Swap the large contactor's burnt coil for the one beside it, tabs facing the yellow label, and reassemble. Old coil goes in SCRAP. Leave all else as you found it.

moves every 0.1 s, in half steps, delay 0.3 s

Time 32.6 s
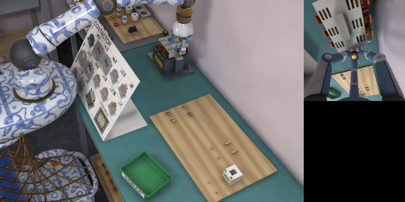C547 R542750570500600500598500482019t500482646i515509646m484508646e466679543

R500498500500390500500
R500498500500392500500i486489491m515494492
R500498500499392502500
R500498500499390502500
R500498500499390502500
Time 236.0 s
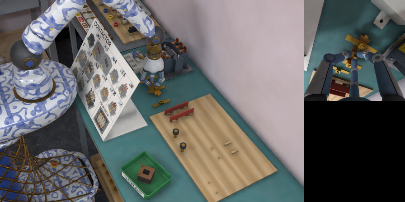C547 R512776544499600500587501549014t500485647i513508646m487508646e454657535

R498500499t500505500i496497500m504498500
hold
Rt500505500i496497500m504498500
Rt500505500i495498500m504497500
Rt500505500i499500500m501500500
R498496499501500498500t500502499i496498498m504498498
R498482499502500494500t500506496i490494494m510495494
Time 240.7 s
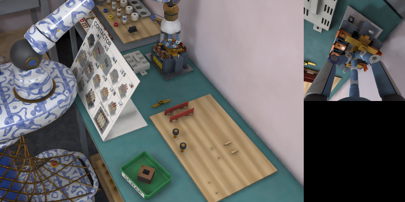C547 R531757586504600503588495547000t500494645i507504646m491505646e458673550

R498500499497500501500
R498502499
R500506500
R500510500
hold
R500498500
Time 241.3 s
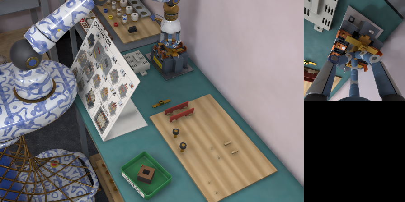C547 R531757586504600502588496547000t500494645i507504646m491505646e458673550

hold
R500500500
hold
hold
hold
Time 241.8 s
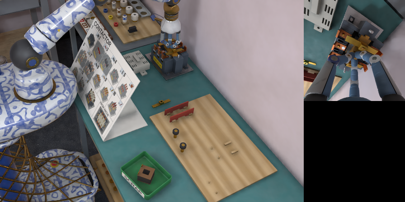C547 R531757586504600502588496547001t500494645i508504646m491505646e458673550

R498490499
R500482500500502500500
R500484500t500507496i482495489m520493488
hold
hold
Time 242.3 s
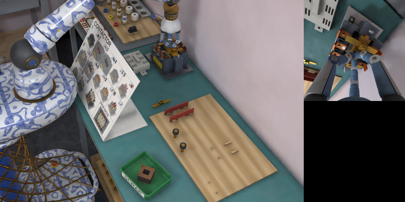C547 R531755586504600502588496547001t500494645i508504646m491505646e458672550

Rm519494489
hold
R501500498498498499500
R501500498496496498500
R500502500
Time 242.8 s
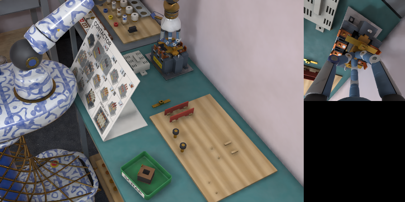C547 R531755586504600502588496547001t500494645i508505646m491505646e458672550

R498504499
R498504499
R500504500t500506496
R500506500
R500506500
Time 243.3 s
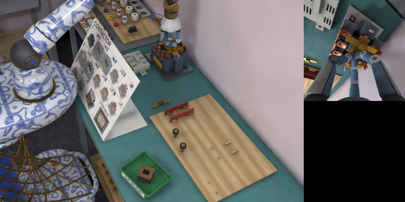C547 R531756586504600500587496548001t500494645i508505646m491506646e458673551

R498504499t500506497
R500506500
R500506500
R500506500
hold
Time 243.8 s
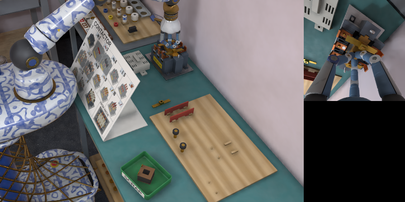C547 R531757586504600500587496548001t500494645i508505646m491505646e458673551

hold
Rt500503499i490497495m510497495
R500502500t500499500i499500500m501500500
Ri501500500m499501500
Rt500499500i501501500m499501500
Rt500498500i501501500m499501500
Rt500497500i502502500m498501500
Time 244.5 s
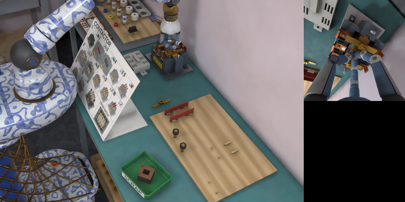C547 R531758586504600500587496548004t500492645i509505646m490506646e458674551

Rt500496500i504503500m497502500
Ri504503500
Ri504503500m499501500
hold
Ri504502501
Rm499500500
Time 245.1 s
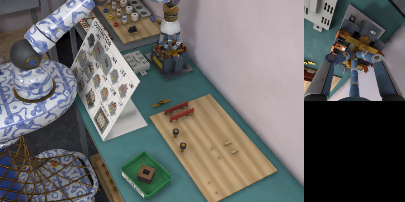C547 R531759586504600500588496548010t500488646i511507645m488508646e458674551

R500496500i504501502
R500488500
R500474496
R499456487t500498500i500499500
R495456461t500497501i499499500
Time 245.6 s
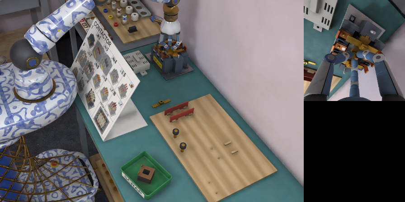C547 R531758586504600501587496548013t500488646i514509646m488508646e458673551

R488472426499500502500
R485494396t500498501i499500500m499500501
R483514380500500504500
R482532378
R483544380498500504500
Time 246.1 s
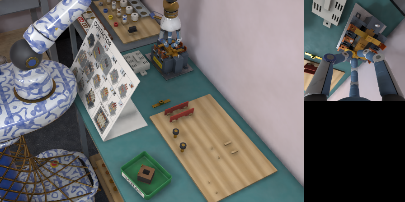C547 R530750575504600500587496548015t500485646i514508647m487508646e455662543

R482552382
R483556385498500504500
R484558389
R483556395
R484548413499500502500
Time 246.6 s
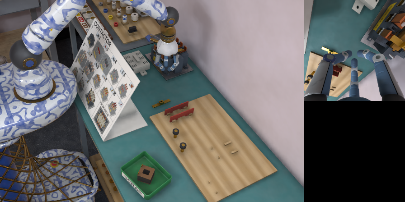C547 R525761543502600501587498549016t500485647i514508647m486508647e456657530

R489534437
R496520464497500501500
R497508486
hold
hold
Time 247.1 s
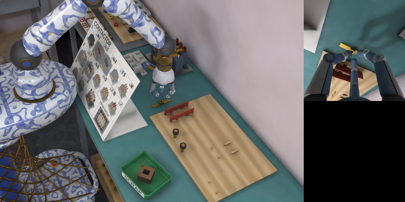C547 R522773520500600500587500549016t500485647i514508647m486508647e460658521

hold
R502506501500498500500t500494500i504502500m496503500
R501516503i505503500m495503500
R501520503502498501500t500495500
R499520502
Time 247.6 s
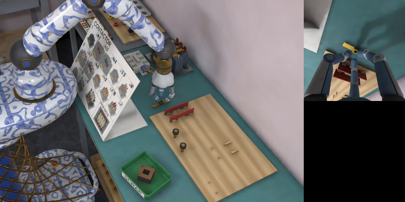C547 R522774519500600500587500549018t500483647i515509647m485508647e460659521

R500520500
R500520500
hold
R498504499
hold
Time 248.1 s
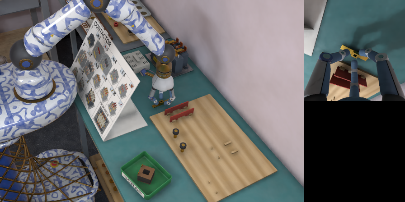C547 R522779520500600500587500550028t500478647i519511647m481511647e463662521

hold
Rt500502500i498499500m503498499
Rt500504500i496497500m505497499
Rt500504500i496497500m505497500
Rt500504500i495497500m504498500
Rt500504500i495498500m504498500
Rt500504500i495498500m501500500
